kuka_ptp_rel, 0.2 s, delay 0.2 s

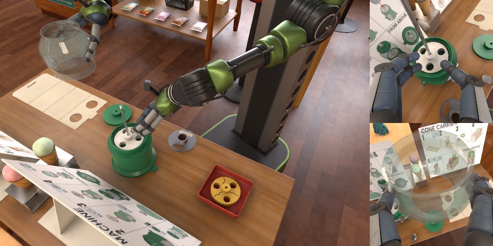R joints 15 7 99 57 -75 51, 671 -252 1107, 82 4 -57, 5 -100 0, 126, tips 0 -77 143, 12 77 145, -12 74 146. L joints -14 14 68 48 -67 27, 635 -18 937, 67 -34 -66, -62 -74 -26, 36, tips 0 26 146, 12 -30 147, -12 -25 147. Torso joints 806. Base. Camera 873 438 1502, -45 -49 -75, -74 67 0

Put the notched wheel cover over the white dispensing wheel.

R: PTP_REL {A1 -0.03, A2 0.04, A3 -0.07, A4 -0.02, A5 0.03, A6 0.00}
R: GRIP(120.6)
L: PTP_REL {A1 -0.50, A2 -6.03, A3 2.70, A4 2.37, A5 4.77, A6 -1.28}
L: GRIP(34.8)
